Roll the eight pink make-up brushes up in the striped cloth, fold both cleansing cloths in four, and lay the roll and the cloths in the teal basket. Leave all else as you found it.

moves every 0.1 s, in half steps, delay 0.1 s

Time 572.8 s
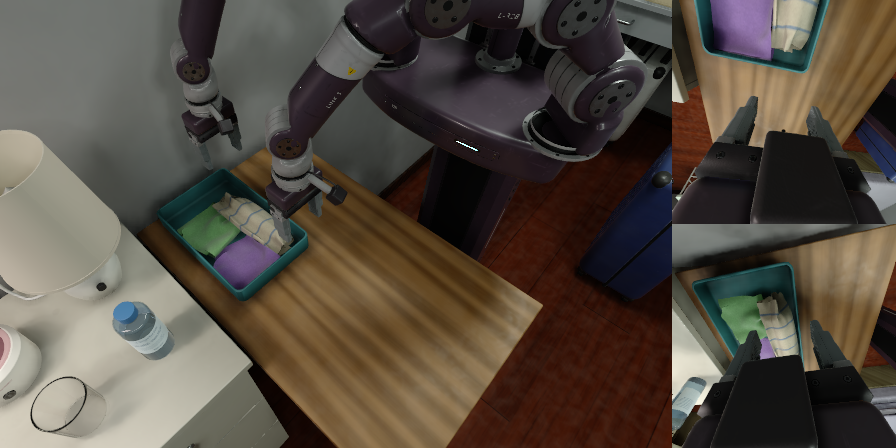C553 R434655417499600500568501573072e473539430 L483657366499600500568500574072e532548373

R531462513 L559468463
R531464513500500500509 L559468463501500498509
R531464513 L560466461
R532464512500500500504 L557468462498500499504
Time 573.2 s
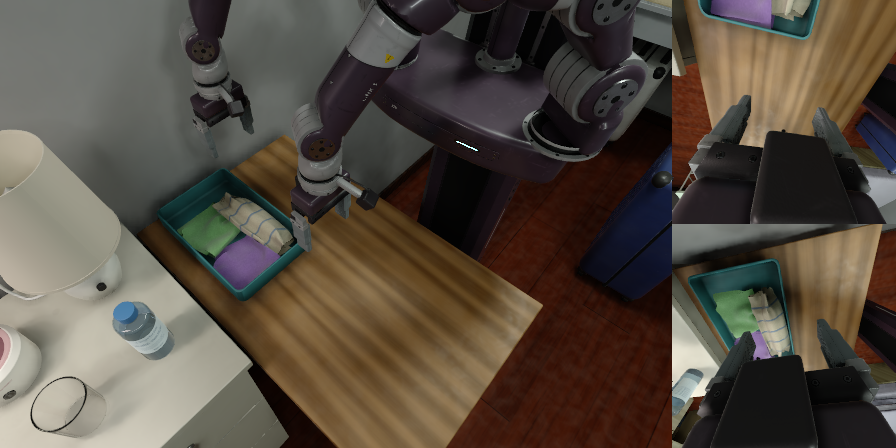C553 R441648420499600500568501573090e480532433 L495651358499600501568500574090e541539369

R525470508 L544474471
R517480506 L530482481
R509490504 L516490490
hold
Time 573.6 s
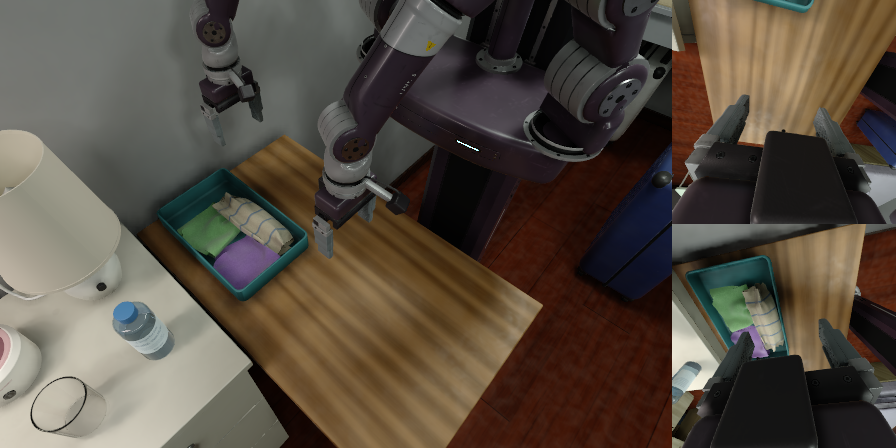C553 R445642422499600500568501573094e484529434 L503646353499600500568500574094e546535367

hold
hold
hold
hold
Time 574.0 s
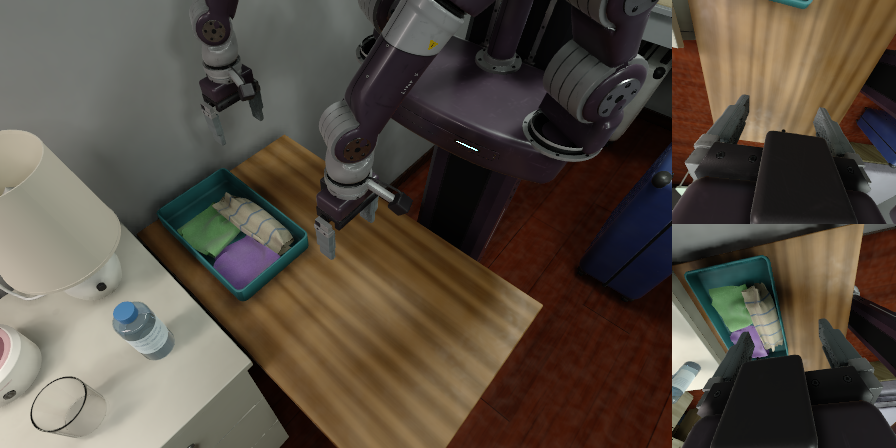C553 R445642422499600500568500573094e484529434 L503646352500600500568500574094e546535367

hold
hold
hold
hold
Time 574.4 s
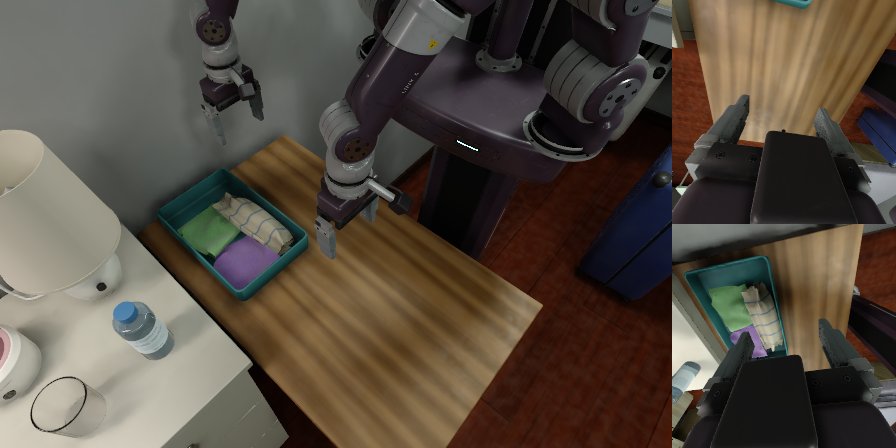C553 R445642422499600500568500573094e484529434 L503646352500600500568500574094e546535367

hold
hold
hold
hold
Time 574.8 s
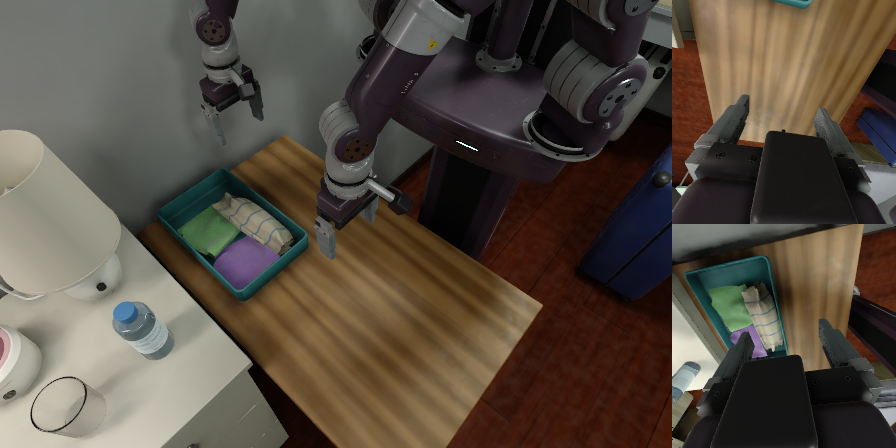C553 R445642422499600500568500573094e484529434 L503646352500600500568500574094e546535367

done
